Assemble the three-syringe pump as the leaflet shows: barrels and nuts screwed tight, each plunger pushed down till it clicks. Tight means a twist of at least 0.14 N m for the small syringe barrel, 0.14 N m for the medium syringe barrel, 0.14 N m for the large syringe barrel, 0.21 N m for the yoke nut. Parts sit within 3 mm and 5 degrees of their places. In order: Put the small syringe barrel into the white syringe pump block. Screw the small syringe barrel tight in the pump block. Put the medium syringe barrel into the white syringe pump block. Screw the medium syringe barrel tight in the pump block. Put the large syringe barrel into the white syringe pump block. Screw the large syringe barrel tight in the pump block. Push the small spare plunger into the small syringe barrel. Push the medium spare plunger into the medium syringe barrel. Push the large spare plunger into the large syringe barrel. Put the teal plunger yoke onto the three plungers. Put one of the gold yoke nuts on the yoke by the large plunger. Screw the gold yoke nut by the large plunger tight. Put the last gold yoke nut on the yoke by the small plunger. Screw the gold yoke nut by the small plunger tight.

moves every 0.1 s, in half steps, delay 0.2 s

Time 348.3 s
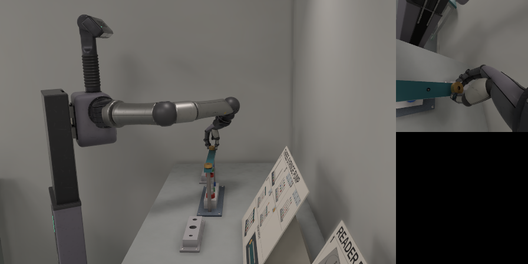C512 R512600654500600499439501579021t512522604i520556605m505556605r492534554e468554595

R497498503503640500500r500500498
R497498503504636498500r500500498
R497498503503634497500
R497498503501632498500r500500498
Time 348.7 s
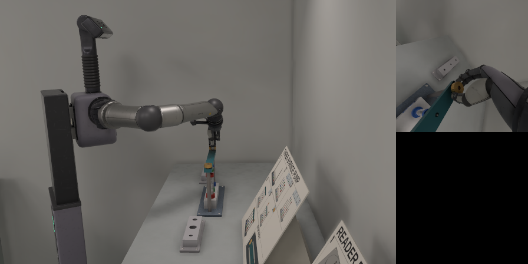C512 R512600654500600498514502599021t512523604i520556605m505556605r492534551e457555582

R497498503501632498500
R497498503501634498500
R499498502500638497500t504512497r500501499e547490538
R499498502500642497500
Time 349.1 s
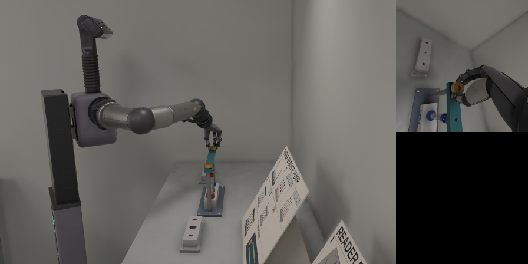C512 R511600654499600499578502562021t512523604i521556605m505556605r492534549e452556578

R499498502498644496500
R499498502498636496500t502508498i499496499m500496498
R499498502497616497500t500501500i500499500m500499500e564488582
R499496502497578497500t499499500i500501500m500502500
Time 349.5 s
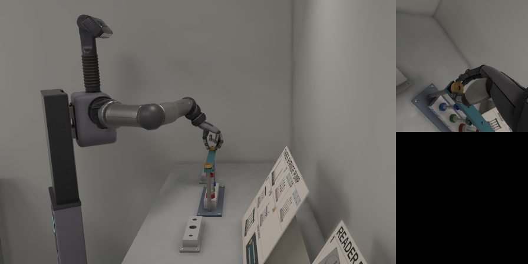C512 R511600654498600501599502488021t513523604i521556605m505556605r492535548e460553585

R499496502497522500500t500498500i500503500m500503500
R499498502497464500500t500497500i500504500m500504500
R497498500500414500500
R497498500500382500500i500502500
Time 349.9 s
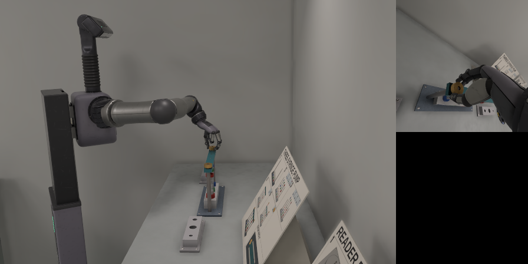C512 R512600654500600500582500442025t512520605i521557605m505558605r492535548e468552595

R497498500500364500500m500501500r500499503
R497496500501358498500t501500500r500499505
R499498502501360498500i499500500
R499496502503366497500t501500500r500500504
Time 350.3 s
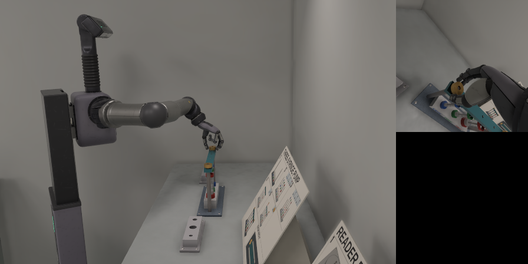C512 R511600654498600500600502495030t512518605i521561605m506561605r492534549e460553584

R502496501503368497500
R502496501503370497500r500500502
R502496501503368497500
R500496503504364498500e545498536
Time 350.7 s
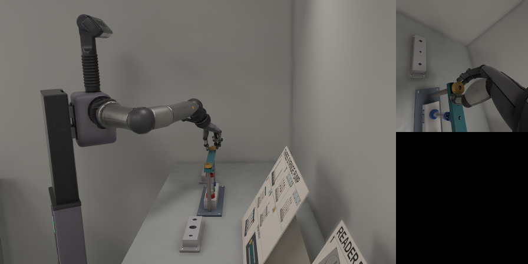C512 R511601654498600499574502567030t513518605i520561605m506561605r492534554e452556577

R500496503504360498500
R499496504503356500500
R498496506503356500500e577498585
R498496506503356500500t500503500i500497500m500497500
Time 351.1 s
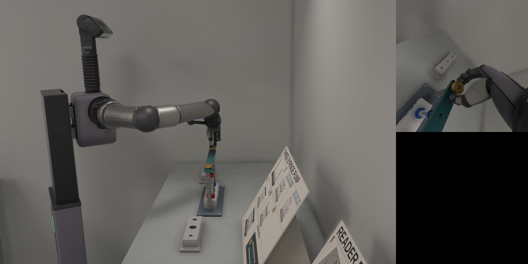C512 R511601653499600498507502600030t513518605i520561605m506561605r492534555e457555582

R498498506504374501500t500505500i500495500m500494500
R497498503502398501500t500505500i500495500
R497498500500452500500t500502500i500494500m500494500
R497498500500508500500t500503499i500498499m500499499
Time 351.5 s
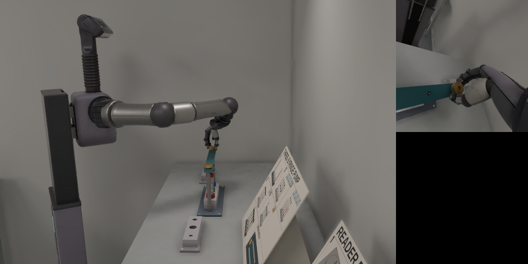C512 R512600654500600500433500575025t513520605i520558605m506559606r492534555e469554596

R498498499498564499500t500508498i500496499m500498499r500500499
R498498499498606499500t501514496i499495498m500496497r500500497
R497498500500630500500i499494498m499494497e431506406
R497498500500640500500t503513497i499493498m499493497
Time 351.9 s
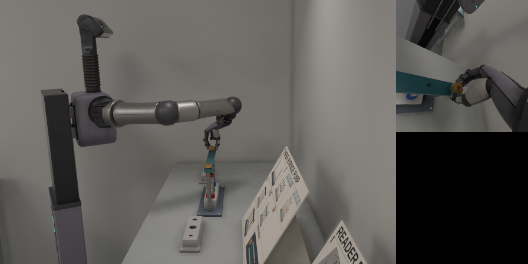C512 R512600654500600500427500568023t512521604i520557605m506557606r492534555e471554598

R497498500503642500500t503512497i499492498r500500498
R497496500503642500500m500493498r500500498
R496496502504638498500r500500498
R496496502503636497500
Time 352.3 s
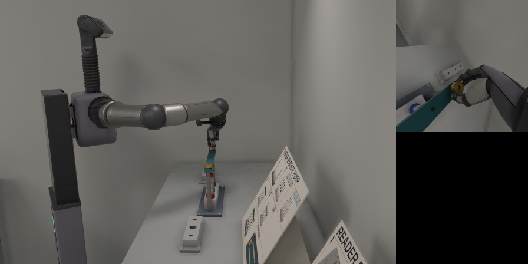C512 R512601654500600498493502600021t512523604i520557605m505557605r492534552e460555584

R497496503503634497500r500500498
R497498503503632497500
R497498503503634497500
R497498503503638497500r500501499e545490536
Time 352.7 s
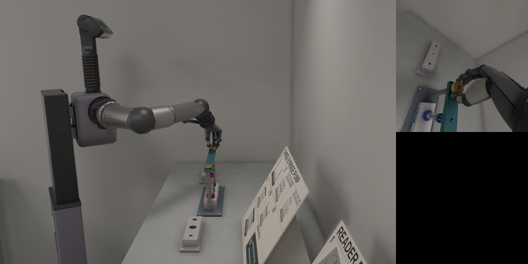C512 R512601654499600498565502576021t512523604i520557605m505557605r492534550e452556577

R499496502500642497500
R500498503500646497500
R500496503498638496500t501507498i499495499m500496499
R499496502498616496500t500502500i500499500m500499500e563488581
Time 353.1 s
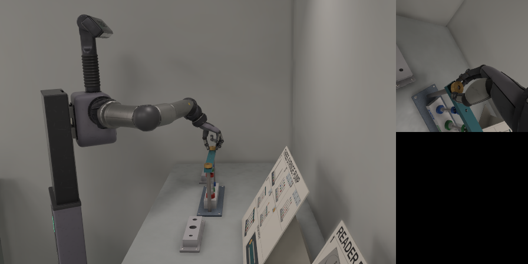C512 R511601654498600500600502509021t513523604i520557605m505556605r492534548e457554582

R499496502498584496500t500499500i500502500m500502500
R499496502498550499500t500499500i500503500m500503500
Rt501498500i500504500m500504500
hold
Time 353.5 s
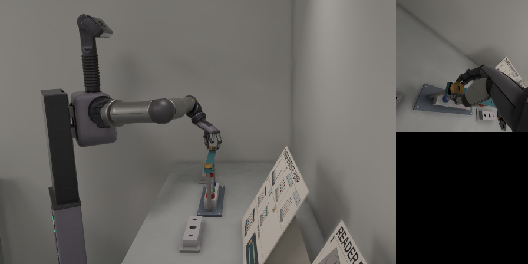C512 R512600654500600500582500443024t512520605i520557605m505557605r492535548e468551595

hold
hold
R499500502500476500500r500499501
R499500502500450500500r500499504
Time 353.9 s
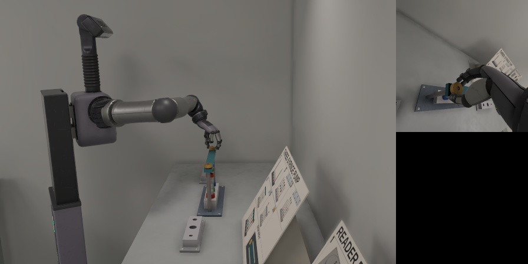C512 R512600654500600500576500435029t512519605i520561605m505560605r492535548e470551597

R497500500500414500500r500499505
R497498500501386498500r500500504
R496498502501366498500
R496498502501360498500r500500502
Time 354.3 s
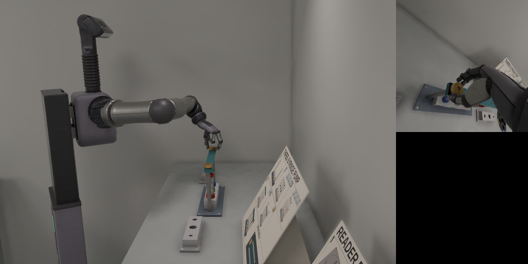C512 R512601654499600500589501455030t512518605i520561605m505561605r492533551e466552593

R497498503501360498500t500499500
R499496502501364498500
R502496501503368497500r500500501
R502496501503370497500
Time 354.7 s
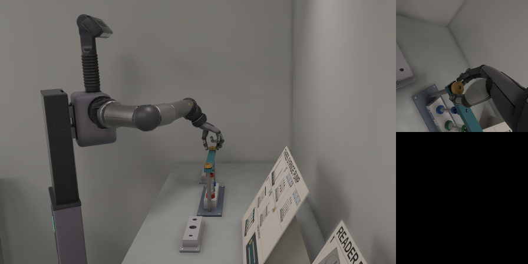C512 R511601654498600499596502530030t512518604i520561605m505561605r492533554e455555580

R503496503503368497500
R502496504503364497500e540500530
R502496504503362500500
R499498504503358500500
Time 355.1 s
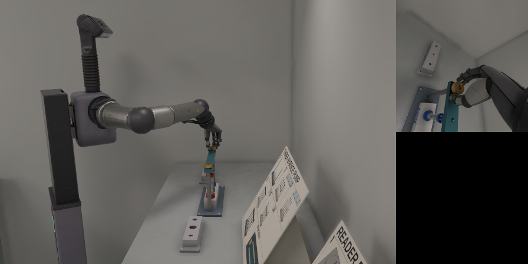C512 R511601653499600499550502587030t512518604i520561605m505561605r492533555e452555578

R498498506504356501500
R498496506504354501500
R496496505503366500500t500505500i499495500m500495500
R497496503503390500500
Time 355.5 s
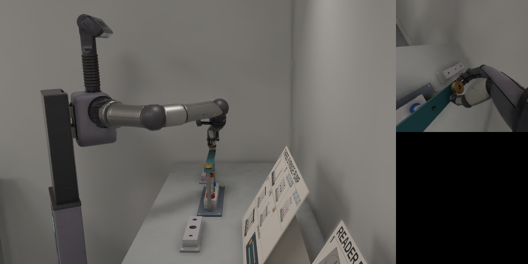C512 R512601653500600499473501596030t512518604i520561605m505561605r492533555e463555588

Rt500505500i500495500m500495500
R497498500500490500500t500499500i500494500m500495500e506508508
R497498500498548499500t500505499i500498499m500498499
R497500500498594499500t500510497i499496498m500497498r500501498
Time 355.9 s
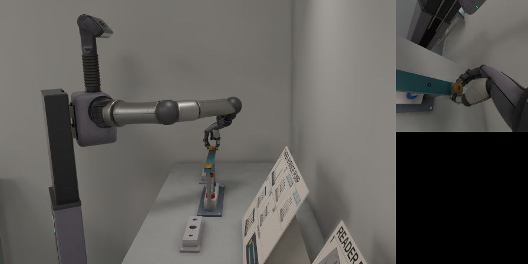C512 R512600654500600500420500560024t513520605i520557606m505557606r492533555e472553601

R498498499500624500500t501516496i499496498m500496498r500500497
R497498500500638500500t502513497i499495499m500495498
R497498500502642501500i499494499m500494498r500500498
R497498503503642500500i499493498r500500498
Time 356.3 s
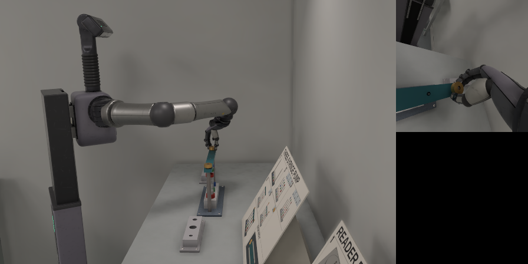C512 R512601654500600499449501586021t512522604i520556605m505556605r492534554e467554592

R497498503503638500500t503511497r500500498
R497498503503632497500
R497498503501628498500r500500498
R497498503501628498500
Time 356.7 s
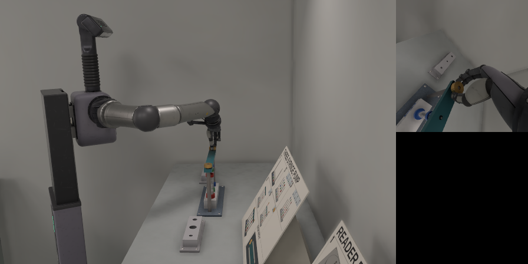C512 R512601654499600499528502596021t512523604i520556605m506556605r492534551e455555580

R497498503501630498500e516500512
R497498503500634497500r500501498
R499498502500640497500
R500498503500644497500
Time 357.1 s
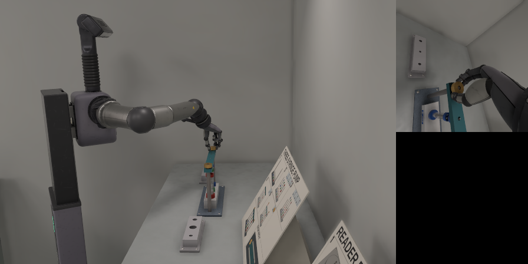C512 R511601654499600499585502553021t512523604i520556605m506556605r492534549e452555578

R500498503498644496500t503509498i499495499m500495498e580482588
R499498502497626497500t501504499i500498499m500498499
R499498502497600497500t500499500i500501500m500501500r500500501
R499496502498564499500t500499500i500502500m500502500
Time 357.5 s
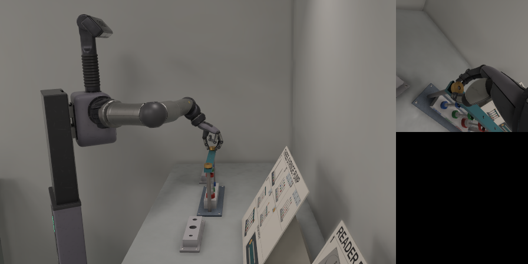C512 R511601654499600501597501477021t512523604i520556605m506556605r492535548e462552588

R499498502497534500500t500498500i500504500m500504500
Rm500503500
Rt501499500i500501500
hold
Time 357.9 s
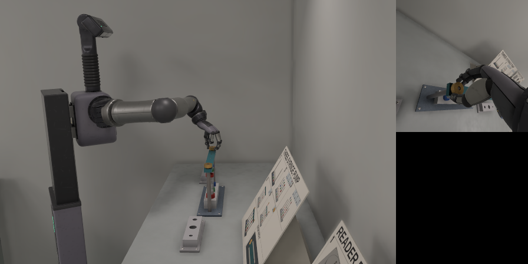C512 R512601654500600501577500437026t511520604i521558605m506559605r492535548e469551597

hold
R499498502500476500500
R499498502500450500500t500499500i500501500r500499502
R497498500500414500500r500499504
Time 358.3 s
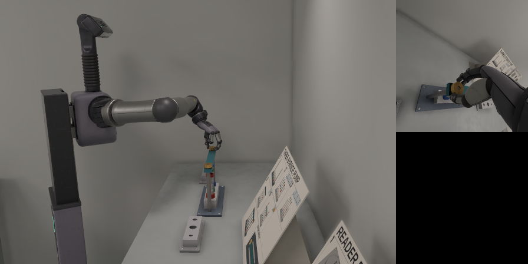C512 R512601654500600500576500435028t512519604i521559605m506560605r492535548e470551597

R497498500500386500500r500499505
R497498500501366498500t501499500
R496498502501360498500r500500503
R497496500501360498500
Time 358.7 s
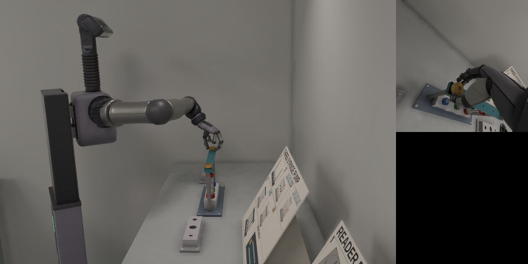C512 R512601654499600500595501470029t512519604i521560605m506560605r492534552e464552589

R499496502501364498500
R502496501503368497500
R503496503503372497500
R503496503503372497500e518504510
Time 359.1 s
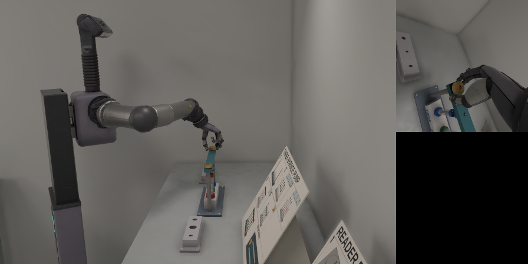C512 R511601654498600499588502547030t513518604i521560605m506561605r492534555e453555578

R500496503503368497500
R499498504503364500500
R499496504503358500500
R499496504504356501500
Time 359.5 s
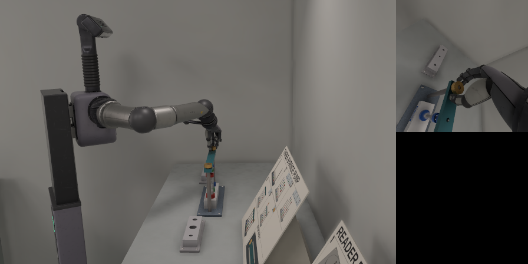C512 R511601653499600498534502594030t513518604i521560605m506561605r492534555e454555579

R498496506504354501500
R498496506504366501500t500504500i499496500m500495500e566496594
R497496503503388500500
R496498502501428498500t500504500m500495500
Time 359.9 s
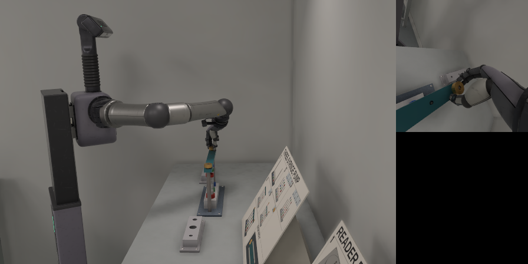C512 R512601654500600499455501589030t513518604i521560605m506561605r492534555e466554591

R497498500500484500500t500499500i500497500m500495500
R497498500498542499500t500502499i500499500m500499499
R498498499498592499500t500508499i500498500m500498499r500500499
R498498499500622500500t501513497i499496499m499496498r500500497
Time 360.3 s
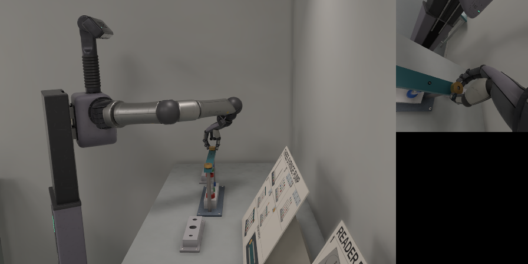C512 R512601654500600500419500559024t513520604i520557605m506556605r492534555e472553601

R497498500500638500500t502513497
R496498502502642501500i499493498m499492497
R496498502503642500500r500500498
R496498502503638500500r500500498
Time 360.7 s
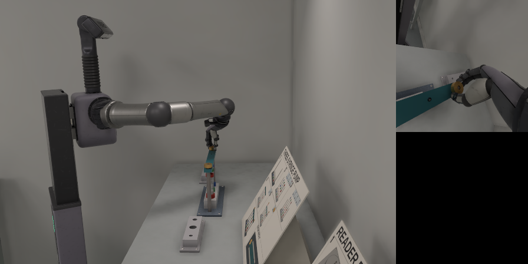C512 R512601654500600499466501594021t512523604i520557605m505556605r492534553e464553589

R496496502503634497500m500493498r500500498
R496496502503630497500r500500498
R497498503503628497500
R497498503503630497500r500501498e513498509
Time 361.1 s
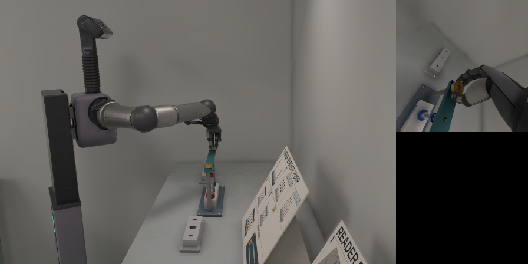C512 R512601654499600498543502590021t512523604i520557605m505556605r492534550e453555579

R497496503501634498500
R499496504500640497500
R499496504500644497500e573480571
R499496504500644494500t503511498r499501499
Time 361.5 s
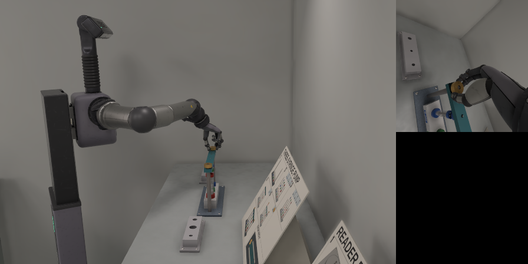C512 R511601654498600499592502538021t512523604i520557605m505556605r492534548e453555579

R499496504500628494500
R499496504498604496500
R497496503497568497500t504512497r500501500
R499496502498536499500
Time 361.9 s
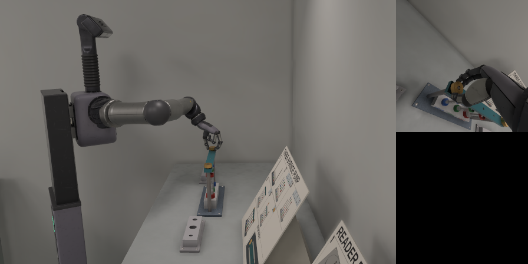C512 R511601654499600500592501461021t511522604i520556605m505555605r491535547e465551591

hold
Rt506513497i499495499
hold
hold
